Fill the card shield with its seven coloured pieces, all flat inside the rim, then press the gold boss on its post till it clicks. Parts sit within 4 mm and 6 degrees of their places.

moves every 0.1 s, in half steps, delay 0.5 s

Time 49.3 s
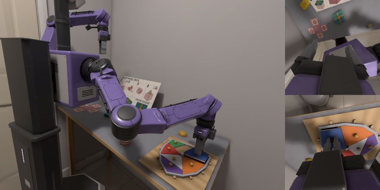C514 R568593377500600500436500423011e490547349 L434493481500600500541500409094e352451497

R501504498
hold
hold
hold
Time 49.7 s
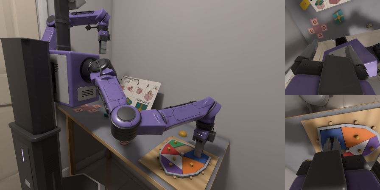C514 R568594376500600500436500423011e489547349 L433493481500600500541500409094e352451497

hold
hold
R500500500500500500517
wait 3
R498490504500498500500e499504502
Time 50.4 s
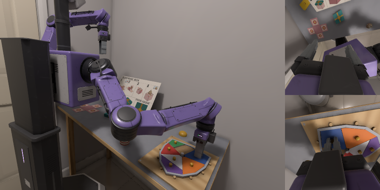C514 R568595376500600500436500423011e489548349 L433493481500600500541500409094e352451497

R493472508e499496497
R478440527499494497500e495482488
R452402558499488497500e494456474
R426374589499482497500e497438469
R406360613498478499500e509420471
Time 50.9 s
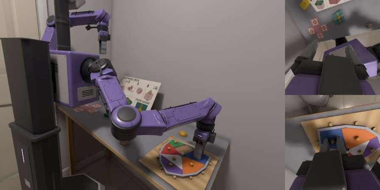C514 R568595376500600500436500423028e489548349 L434493481500600500541500409094e352451497

R397368626498474499500e520414479
R392388630498474499500e530420491
R391420632497472501500e539434503
R392454630499474502500e548452517
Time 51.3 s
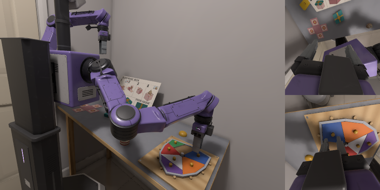C514 R564583382501600500440501420028e488542346 L434493481500600500541500409094e352450497

R392480630499474502500e560462533
R392494630500474500500
R392500630500472500500
R391500632501472498500
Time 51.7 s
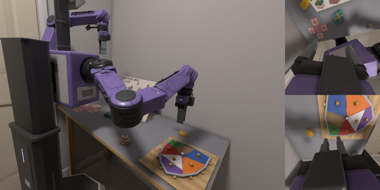C514 R546561403504600499452501412028e492529343 L433493481500600500541500409094e352450497

R391500632501474498500
R393500633501474498500
R396500632500474500500
R396500635502474501500
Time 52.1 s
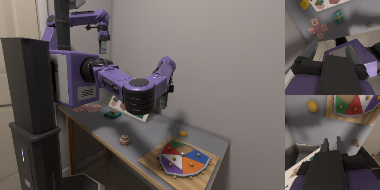C514 R528557426505600498467500406028e504522350 L433493481500600500541500409094e352450497

R396500635503474499500
R396500635503474499500
R396498635501474498500e516464691
R397498638501474498500e495470689
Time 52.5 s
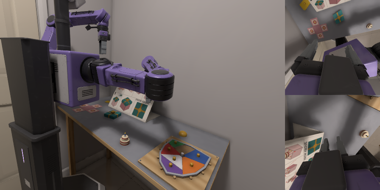C514 R509557448507600498482499402028e521515371 L433493481500600500541500409094e352450497

R397500638503472499500
R399500638503472499500e451464672
R400500637504472497500e438472660
R402498638504474497500e425482648
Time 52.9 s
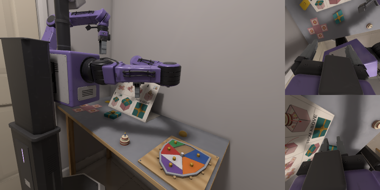C514 R492557471508600499498499400028e529507403 L434493481500600500541500409094e352450497

R399498638504474497500e411496641
R399498638503474499500e401506631
R399500638504474497500e392514619
R400500637505474498500e381520608
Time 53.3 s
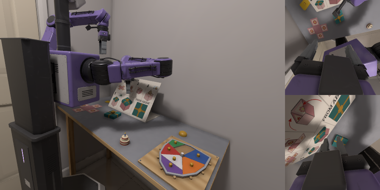C514 R475557495509600500514499401028e522501434 L434493481500600500541500409094e352450497

R400500637505474498500e370522595
R402500633503474499500e356526583
R410500622503476499500e354526566
R425500600503480499500e365524547
